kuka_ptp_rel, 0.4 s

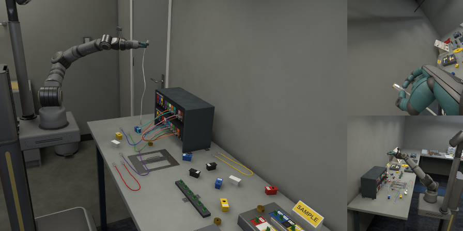R joints 106 -61 57 105 92 31 50, 563 -60 522, 98 17 -8, 17 -99 -2, 2, tips 15 28 91, 16 47 92, 5 38 53. Torso joints 586. Base. Camera -11 -1476 706, 44 82 -36, 89 -45 5

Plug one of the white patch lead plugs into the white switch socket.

PTP_REL {A1 13.61, A2 -10.86, A3 -3.23, A4 -15.33, A5 -24.78, A6 12.24, A7 37.42}
GRIP(0.0)
SET_thumb({thumb_x -0.2, thumb_y -7.1, thumb_z 4.1})
SET_index({index_x -1.3, index_y 5.9, index_z 4.1})
